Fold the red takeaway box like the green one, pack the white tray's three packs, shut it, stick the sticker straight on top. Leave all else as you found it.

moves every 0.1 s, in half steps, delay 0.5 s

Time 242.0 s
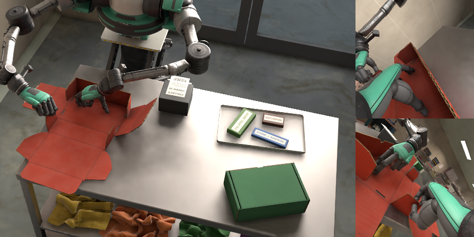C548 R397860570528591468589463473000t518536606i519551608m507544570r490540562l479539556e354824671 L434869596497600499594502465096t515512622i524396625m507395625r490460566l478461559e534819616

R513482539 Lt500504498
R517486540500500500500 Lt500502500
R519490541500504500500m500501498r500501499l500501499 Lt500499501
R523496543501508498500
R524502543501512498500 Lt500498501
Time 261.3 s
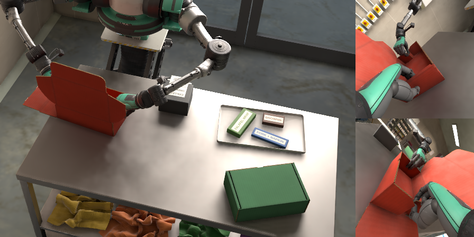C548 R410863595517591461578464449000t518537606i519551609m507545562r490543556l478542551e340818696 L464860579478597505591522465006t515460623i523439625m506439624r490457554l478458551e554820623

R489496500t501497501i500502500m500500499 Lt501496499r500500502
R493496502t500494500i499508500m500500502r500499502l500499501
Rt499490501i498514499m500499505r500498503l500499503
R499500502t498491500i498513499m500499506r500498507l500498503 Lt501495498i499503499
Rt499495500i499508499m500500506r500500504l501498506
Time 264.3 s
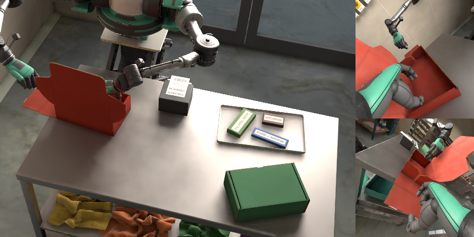C548 R372862613513599494590486458033t515513610i516580610m506543574r490540566l479539559e338815706 L447851581499600500593501464052t515486625i523420626m506420625r490459564l479461558e538809616

hold
hold
hold
L502498501
hold
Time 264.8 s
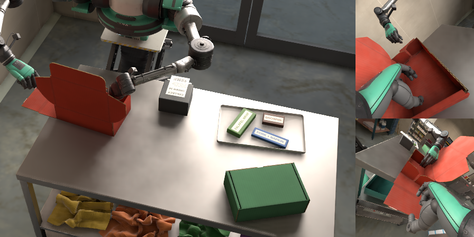C548 R372862613512599494590486458033t515513610i516580610m506543574r490540566l479539559e338815706 L446860582500600500593500464052t515487625i523420626m506420625r490459566l479461560e537813616

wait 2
R499502502493500489500 L501528503
R499506502489500477500 L503554503500498500500
R497510503487500472500 L503554503
R495510502486500474500 L501532503
R495520502489502477500 L500520500
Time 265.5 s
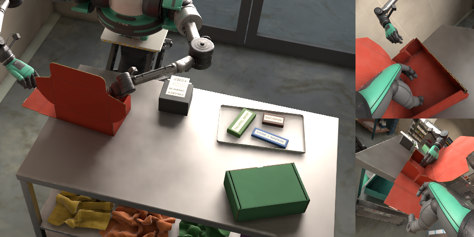C548 R372862613512599494590486458033t515513610i516580610m506543574r490540566l479539559e338815706 L446860582500600500593500464052t515487625i523420626m506420625r490459566l479461560e537813616

R497534501492502482500 L502522501
R500554500495500490500
R501564496 Li501499500
R509548493 L503524499
R516520491
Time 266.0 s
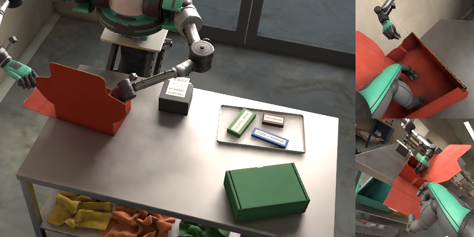C548 R372864613529595486586468460033t515513610i516580610m506543574r490540566l479539559e338817709 L446868582500600500594500465052t515487625i523420625m506420625r490459566l479461560e538817616

R526500488e500494494
R528494487 Li501498501
R519494490 Lt500498500
hold
hold
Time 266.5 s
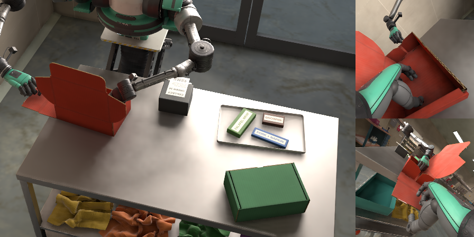C548 R373876613537591482582459460033t515513610i516580610m506543574r490540566l479539559e339822708 L446869582500600500594500465052t515488624i524421625m506420625r490459566l479461560e537817616

R499500497
Li500497500
Lt500498500
R500500496
R500502494 L502522501t500498500
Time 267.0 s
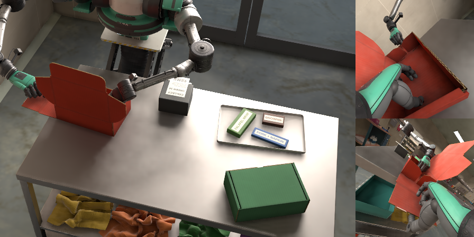C548 R378875612537591483582459461033t515513610i516580610m506543574r490540566l479539559e339821706 L446869582499600500594501465052t515487624i524421625m506420625r490459566l479461560e538817616

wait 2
R499500497
Li501497501m500500501
R499490497 Lt500497500
R501472498
R503458497
R506454496
R511454493
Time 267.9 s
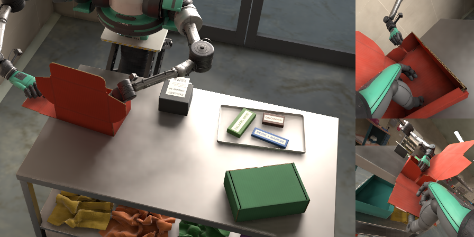C548 R378875611537591482582459461033t515513610i516580610m506543574r490540566l479539559e339821706 L446869582499600500594500465052t515487624i524420625m506420625r490459566l479461560e538817616

R514454492
R519454490501500503500
R530456488502500505500t501501499
R540456483504500508500 Li500496500m500499500
R546458481505500508500
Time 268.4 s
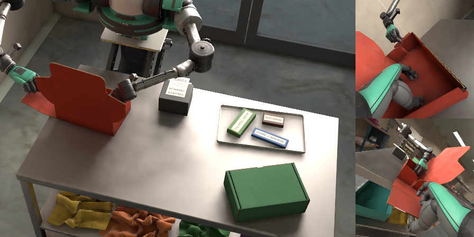C548 R379865611537591482582459461034t515513610i516580610m506543574r490540566l479539559e338819707 L446869582499600500594501465052t515487624i524420626m506420625r490459566l479461560e538817616

R546460479505500508500
R548460480505500508500e505482470 Lt500497501
R553460477e506480466
R566456473499500497500
R578460469496500492500
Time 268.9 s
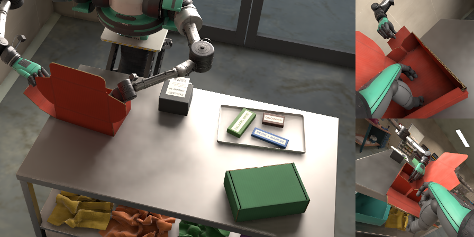C548 R387854608532593484584464460033t516513609i516580610m506543574r490540566l479539559e339816704 L446869582499600500594501465052t515487624i524420625m506420625r490459566l479461560e538817616

R584464465495500490500 Lt500497500i501496501
R586476464496500492500 Lm500500501
R586488464e520492446
R571494471e519488456
R536498484
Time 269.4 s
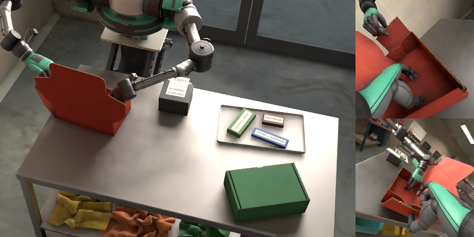C548 R402843602531594485585466459033t516513609i516580610m506543574r490540566l479539559e340813695 L446869582500600499594500465052t515487625i524420625m506419625r490459566l479461560e537817616

Rt499501500
R499504497 Lt500498499
R479502505
R442496519500496500500
R409494532
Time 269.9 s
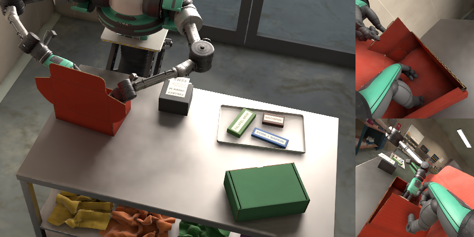C548 R420839595533593484584463460034t516513609i516580610m506543574r490540566l479539559e345811684 L446868582499600500594501465052t515486625i524420626m506419626r490459566l479461560e538817616

R397492536501494498500 Li500496500
R396500538500494500500e482500553 Lm499500500
R397506536500494500500e486498550
R397512536500494500500e489500547
R397512536
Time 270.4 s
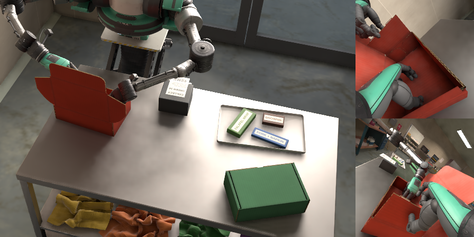C548 R410838599534593484584463461033t515514609i516580610m506543574r490540566l479539559e342813690 L446869582498600500594502465052t515486624i524420626m506419626r490459566l479461560e538817616

R397516536502496501500
R397516536502494501500 Lt500498501i501496500m501500500
R419512527
R456508514
hold
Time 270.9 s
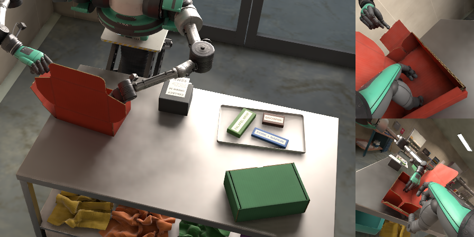C548 R385839609535592485586462465033t515514609i516580610m506543574r490540566l479539559e339813703 L446869582499600500594501465052t515487624i523420625m506419625r490459566l479461560e538817616

Li501495500
hold
Lt500498500
hold
Rt501498504i500503505m500500504
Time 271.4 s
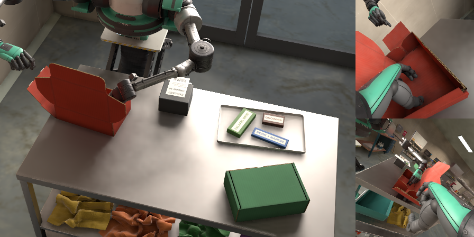C548 R369842615535593486587462467033t515514609i516580610m506543574r490540566l479539559e338814708 L446869582500600499594500465052t515487625i524420625m506420625r490459566l479461560e538817616

Rt502492510i502511512m499502520 Li500497501
Rt499483514i503520514m499523542 Lm500500501
Rt499478510i505521508m500555545
Rt500483504i506510503m501554530
Rt500491500i505505500m501541510 Lm499500500
Rt500496499m501519500 Li500497500
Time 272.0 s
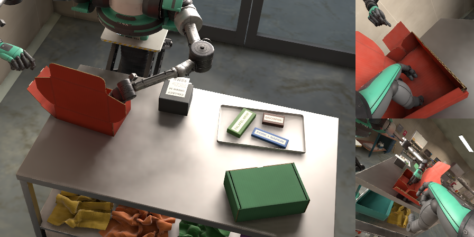C548 R369842615535593486587463467038t516511613i516585616m506543580r490540566l479539559e338814708 L446869582500600499594500465052t515486624i524419625m507419625r490459566l479461560e538817616

hold
R496504499t500503501i501497501m500497500
R475518510t500509502i501491501m500489500
R454536519t500511501i500488500m500488500 Lt500499500
R454552519t500512501m500489500 Li500498500
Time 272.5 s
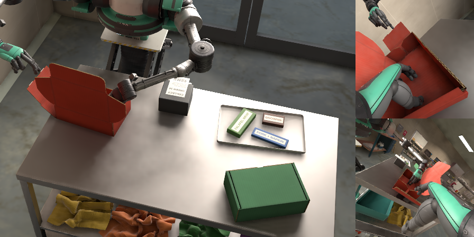C548 R369842615535593486587462467096t515488623i523605625m506603626r490540566l479539559e338814708 L446869582499600500594501465052t515486624i524419626m506420625r490459566l479461560e538817616

R471554510t500510500i500491500m500488500 Lm501500501
R503540497t500510500i500495500m500490500
R533516485t500509500i500495500m500495500
R560488476t500503500i500497500m500497500e500492487 Lt500498500
R570466473t500502500i500496500 Li500497501
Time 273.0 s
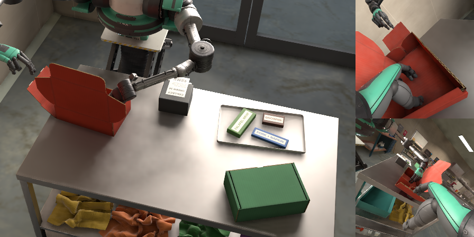C548 R363846618535593486587462467081t515497625i524593626m506595625r490540566l479539559e338814710 L446869582499600500594500465052t515487624i524419625m506420625r490459566l479461560e538817616

R575458470t500501500i500498500m500498500
R578462469t500511499i500495500m500494499r500500498l500500498
R579470466t501520498i499491500m500490498r500500497 Lt500498500m501499500
R581478466t501520497i499489499r500500497l501500497
R584486465501500503500t500493500i500502500m500506501r500500502l500500502
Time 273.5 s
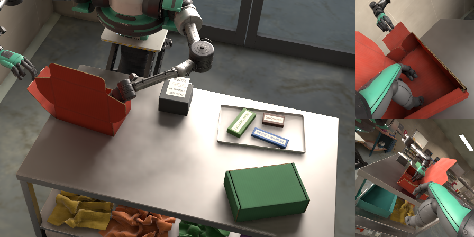C548 R371849616535593487587462467060t515509625i524585626m506583626r490540566l479539559e338814709 L446869582499600499594500465052t515487624i524420625m506420625r490459566l479461560e538817616

R583494467502500505500t499485501i501507500m500511502r500500502l500500502e510492455 Lt500498500m500499500
R576506469502500505500m500513501
R566518473m500508500r500500501
R555528478501500503500m500506500
R548534480502500505500m501504500 Li501498500
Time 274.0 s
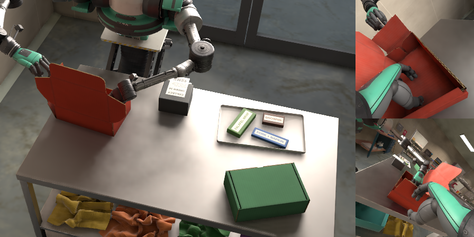C548 R392842608534593487587463467033t516526623i523575625m506574624r490540563l479539557e339814700 L446869582499600500594501465052t515487624i524420626m507420625r490459566l479461560e538817616

R541542481503500510500 Lt501498500m499499500
R532546484503500510500m501502501
R516532491
R504514495501500503500m499496500
R499504497i500501500 Li500499500
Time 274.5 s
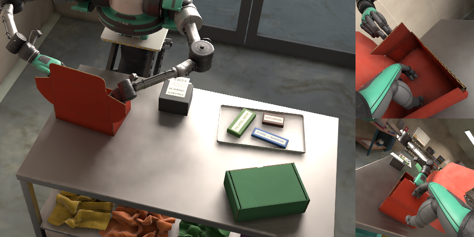C548 R407846602530595489589468467058t515511624i524582625m506585625r490540566l478539559e342814690 L446869582499600500594501465052t515487624i524420626m507419625r490459566l479461560e538817616

Ri500501500m499495499
Rm500495500 Lm500500501
hold
Ri500499500m500496500 Lm500501501
Lt500498501
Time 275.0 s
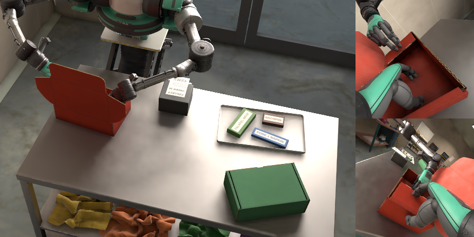C548 R412852601526596490590472467059t515511624i524583625m507587626r490540566l478539559e344815687 L446869582499600500594501465053t515487624i524419625m506419625r490459566l479461560e538817616

Li500499501
hold
R501506496504500506500t500505500i500496500m500495500e500488494
R503514497508500518500i500495500 Li500499500m501500500
R504522495512500530500t501500500i500495500m500495500
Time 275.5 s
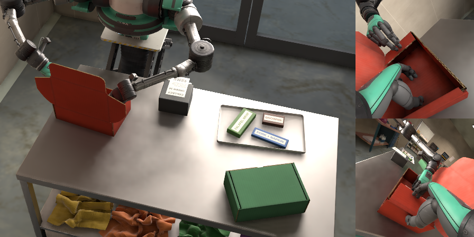C548 R412852601526596490590472467057t515510624i524583625m506583625r490540566l478539559e344815687 L446869582499600499594501465053t515487624i524419625m506419625r490459566l479461560e538817616

R502524494514500537500t500498500i500495500m500495500 Lt501497500
R501526496515500540500i500495500m500495500 L502518501
R501526496516500538500i500495500m500495500 L502504501t501497499e500492500
R501524496514500537500t500504500i500499500m500499500 L502494501
R501520496514500537500t500509499i500498499m500498499r500500499l501500499 L502492501t500499499
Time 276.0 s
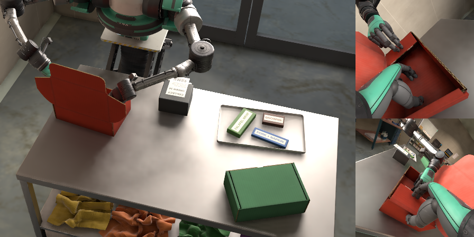C548 R412854601518598493592480466051t515513624i524579625m506580625r490540566l478539559e344814685 L446868582499600500594500465052t515487625i524420626m506420625r490459566l479461560e538817616

R502518501512500537500r500501498 Lt500502500i500501500
R502516501510500529500t500508500i500496500m500496500l500500498 L500496500
R499514502508500520500r500501498e522484476
R499514502t501505500i500497500m500497500e510490491 Lt500501500
R499512502t501508499i500496500m500496500r500500498
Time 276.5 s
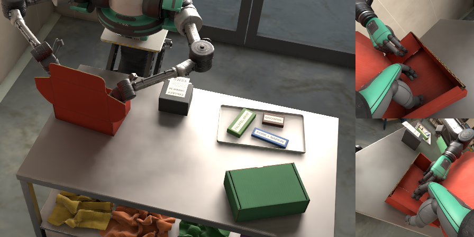C548 R411860600483598507592519466045t515514624i524574625m507576625r490540566l479539559e351806673 L447868582500600500594500465050t516484624i524419626m507420625r490459566l479461560e538816616

R499512502t501510498i499496499m500496499l501500499
R499512502500500500500t501511498i499496499m500496499
R500512500t501511498i499495499m499496499r500500499l501501498
R500512500m499496499
R497510501t500509499i500495500m500495499r500501499
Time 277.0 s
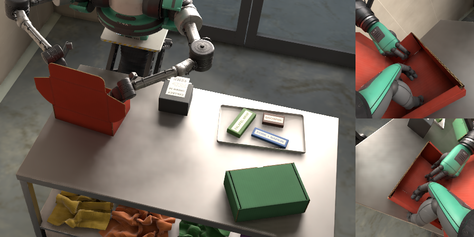C548 R410863601468594512588534467036t515519624i524569625m507571625r490541563l478539557e355803668 L446867582500600500594500465052t515486624i524419626m507420625r490459566l479461560e538815616

R497510501t500511498i500495499m500495499r500501499l500500499
R496512500t500512498i500494499m500494499
R495512502t500513498r500500499
Rt500514497i499493499m500494498r500500499l500500499
hold
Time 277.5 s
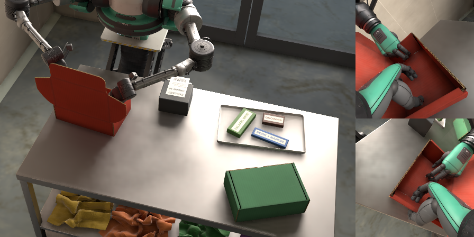C548 R410864601468594512588534467026t515525623i523565624m506568624r490541561l479540555e355804668 L447867583500600500594500465052t515486624i524419626m507420625r490459566l479461560e538815616

R492514504t501515496i499492498m500492497r500500498
Rt501516496i499491498m500491497
R492512504t501517495l500501499
R492512504t501518495i499490497m499490497r500501499
hold
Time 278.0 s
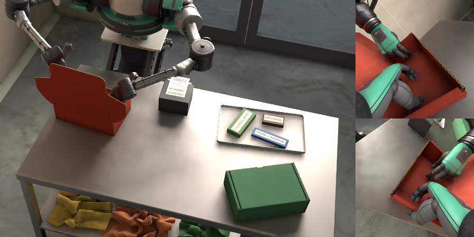C548 R410864601469594511588533467025t515526623i523565625m506567624r490541560l479540554e355804669 L447867583500600500594500465052t515486624i524419626m507420625r490459566l479461560e538815616

R492510504t501519495i499489497
Rt501519494m500490496r499500499l500500499
Rt501519494i499490497m500490496
Rt502522492i498487496m500487495
hold
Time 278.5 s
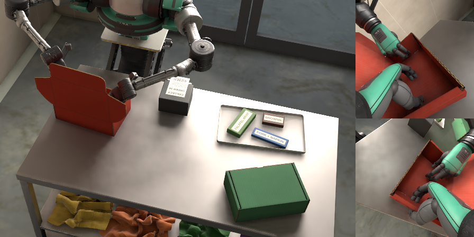C548 R409864601469594511588533467022t515528623i523564624m506567624r490542558l478541553e354804669 L447867582500600500594500465052t515486624i524419626m507420625r490459566l479461560e538815616

R497506501t502523492i498487496m499488496r500501499l501501499
Rt502523492i499488497m499490497
Rt502523492i499489497
Rm500492498r500500499
Rt501511496i499495498m500496498
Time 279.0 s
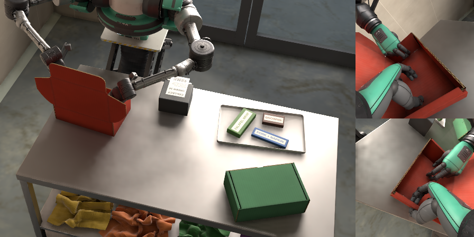C548 R408865601468594512588534467011t515533622i523558623m507560622r490542557l478541552e354804669 L447867582500600500594500465052t515486624i524419626m507420625r490459566l479461560e538815616

Rt500500499i499500499m500500499r500500501
Rr500500501
Rt500500501i501504501m500504502r500499503l500499502
Rt501510499i501500501m500501502r500497508l500497507
Rt503521494i500494499m499495499r500498505l501498505
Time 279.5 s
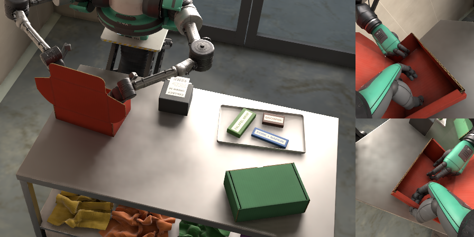C548 R408865601467594512588535467006t515535622i523555624m506556623r490543556l478542551e354804669 L447867582500600500594500465052t515486624i524419626m507420625r490459566l479461560e538815616

Rt504529488i498487495m499488495r500499500l501500501
R502500501i498487494r500501497
Rt503527488i497486494m500488495l500500498
Rr500501497l500500498
Ri498487495l500500498
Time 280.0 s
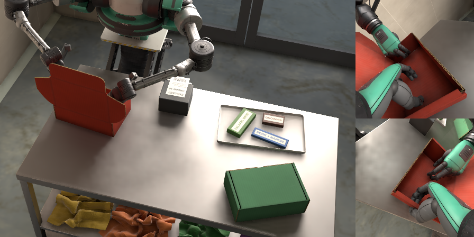C548 R408865601468594512588535467007t515535623i523558624m506558623r490541562l478539556e354804669 L447867582500600500594500465052t515486624i524419626m507420625r490459566l479461560e538815616

Rr500501497l500501498
hold
hold
Rr500500498l500501498
hold
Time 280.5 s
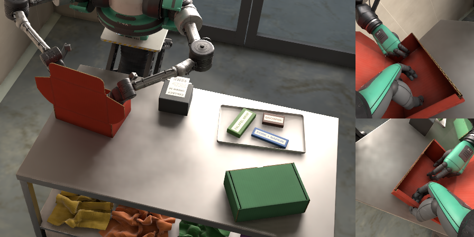C548 R408865601468594512588534467006t515536623i522556624m507557624r490543559l478540553e354804669 L447867582500600500594500465052t515486624i524419626m507420625r490459566l479461560e538815616

R499500502
R499500504
hold
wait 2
R500504500 L500498496500504500500
R500508500i497488495m498490495 L497500490500508500500
